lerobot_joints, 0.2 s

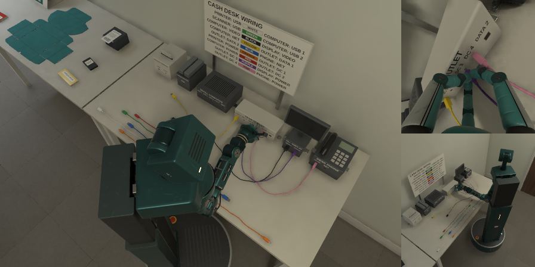R joints -56 6 99 146 17 33, 420 435 53, 53 56 -64, -45 -46 -77, 1, tips 0 -1 146, 11 6 150, -10 6 150. Torso joints 595. Base. Camera 83 -327 1292, 4 53 -85, 99 -12 -3
{"j1.pos": -55.7, "j2.pos": 6.0, "j3.pos": 98.6, "j4.pos": 145.8, "j5.pos": 17.3, "j6.pos": 33.2, "grip.pos": 0, "thumb_x.pos": 0.0, "thumb_y.pos": -0.9, "thumb_z.pos": 145.7, "index_x.pos": 11.1, "index_y.pos": 6.4, "index_z.pos": 150.3, "middle_x.pos": -10.4, "middle_y.pos": 6.0, "middle_z.pos": 150.4, "t1.pos": 594.7, "forward.pos": 0.0, "left.pos": 0.0, "turn_left.pos": 0.0}

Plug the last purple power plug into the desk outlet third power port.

{"j1.pos": -55.6, "j2.pos": 7.4, "j3.pos": 96.3, "j4.pos": 145.0, "j5.pos": 16.5, "j6.pos": 34.2, "grip.pos": 22, "thumb_x.pos": 0.0, "thumb_y.pos": 10.3, "thumb_z.pos": 138.2, "index_x.pos": -30.0, "index_y.pos": -11.6, "index_z.pos": 110.8, "middle_x.pos": 30.4, "middle_y.pos": -12.4, "middle_z.pos": 110.1, "t1.pos": 594.6, "forward.pos": 0.3, "left.pos": 0.0, "turn_left.pos": 0.0}
